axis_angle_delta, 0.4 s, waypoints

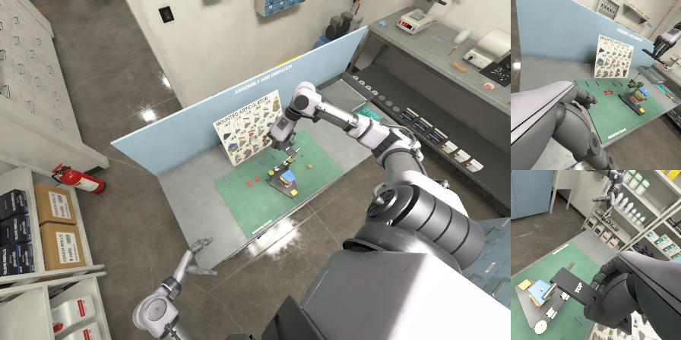R 384 -426 328, -3 -12 -99, 11 99 -13, 26, tips 15 26 124, 22 67 126, 5 67 125, -12 43 55, -28 40 51. L 298 93 244, -50 -67 -55, -86 47 21, 96, tips 15 12 123, 26 -105 124, 5 -106 125, -16 -106 122, -40 -102 103. Base. Head -48 66. Camera 200 -44 962, 27 -30 -91, -74 -67 0

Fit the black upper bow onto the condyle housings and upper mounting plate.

right position: 5.9 2.7 -2.5; rotation: -0.07 0.02 -1.00 42.7; gripper: 1.1; thumb: 0.3 2.6 -0.9; index: -0.1 -1.4 -0.4; middle: 0.0 -1.1 -0.4; ring: 0.0 0.0 0.0; little: 0.0 -0.1 0.1
left position: 0.0 0.0 0.0; rotation: -0.96 0.13 0.24 0.1; index: 0.0 0.0 0.0; middle: 0.0 0.0 0.0
base: 0.0 0.0 0.0
